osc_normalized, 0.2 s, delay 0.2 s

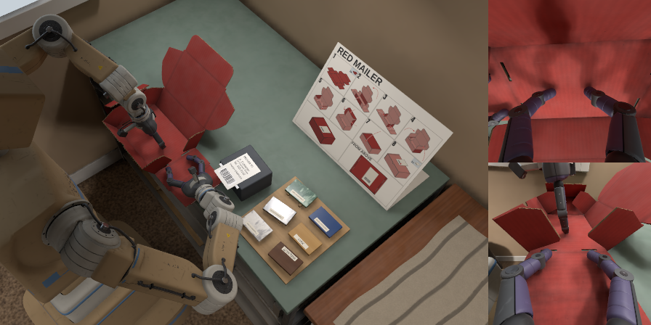R 403 -87 779, 20 95 -26, 98 -20 0, 56, tips 0 -36 146, 0 36 147. L 416 40 778, 16 -2 -99, 13 99 0, 44, tips 0 31 145, 0 -30 146. Base. Camera -7 -754 1985, 39 37 -84, 69 -73 0

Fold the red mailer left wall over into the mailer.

[0.000, 0.000, 0.000, 0.000, 0.000, 0.000, 0.11, 0.000, 0.000, 0.000, 0.000, 0.000, 0.000, 0.000, 0.000, 0.000, 0.000, 0.000, 0.000, 0.64, 0.000, -0.051, -0.012, 0.000, 0.081, -0.019, 0.000, 0.000, 0.000]
